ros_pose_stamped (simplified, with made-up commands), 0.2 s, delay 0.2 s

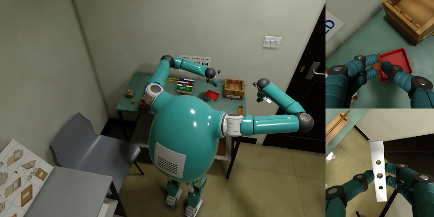R 501 -322 225, 55 -11 -83, 74 -40 55, 13, tips 0 -16 145, 12 14 147, -12 15 147. L 576 57 157, 60 7 -80, -34 -88 -34, 3, tips 0 10 146, 12 -11 147, -12 -9 147. Base. Camera -775 -342 1257, 60 38 -70, 50 -86 -4
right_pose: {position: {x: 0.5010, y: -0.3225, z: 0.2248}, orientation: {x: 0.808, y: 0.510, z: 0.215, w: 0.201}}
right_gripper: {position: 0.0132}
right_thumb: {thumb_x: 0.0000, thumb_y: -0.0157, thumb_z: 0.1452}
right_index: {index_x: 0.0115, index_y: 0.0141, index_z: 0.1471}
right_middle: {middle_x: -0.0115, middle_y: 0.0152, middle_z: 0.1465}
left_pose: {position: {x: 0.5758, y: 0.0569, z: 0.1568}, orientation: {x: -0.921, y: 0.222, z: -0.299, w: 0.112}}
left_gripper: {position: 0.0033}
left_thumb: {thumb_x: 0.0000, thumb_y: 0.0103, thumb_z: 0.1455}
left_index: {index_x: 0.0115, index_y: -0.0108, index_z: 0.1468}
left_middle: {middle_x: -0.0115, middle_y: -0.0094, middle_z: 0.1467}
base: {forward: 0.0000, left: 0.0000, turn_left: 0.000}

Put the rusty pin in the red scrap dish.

right_pose: {position: {x: 0.5008, y: -0.3225, z: 0.2250}, orientation: {x: 0.808, y: 0.510, z: 0.216, w: 0.201}}
right_gripper: {position: 0.0003}
right_thumb: {thumb_x: 0.0000, thumb_y: -0.0064, thumb_z: 0.1415}
right_index: {index_x: 0.0115, index_y: 0.0050, index_z: 0.1439}
right_middle: {middle_x: -0.0115, middle_y: 0.0081, middle_z: 0.1441}
left_pose: {position: {x: 0.5767, y: 0.0513, z: 0.1104}, orientation: {x: -0.888, y: 0.309, z: -0.305, w: 0.150}}
left_gripper: {position: 0.0000}
left_thumb: {thumb_x: 0.0000, thumb_y: 0.0057, thumb_z: 0.1437}
left_index: {index_x: 0.0115, index_y: -0.0070, index_z: 0.1456}
left_middle: {middle_x: -0.0115, middle_y: -0.0066, middle_z: 0.1458}
base: {forward: 0.0000, left: -0.0001, turn_left: 0.000}
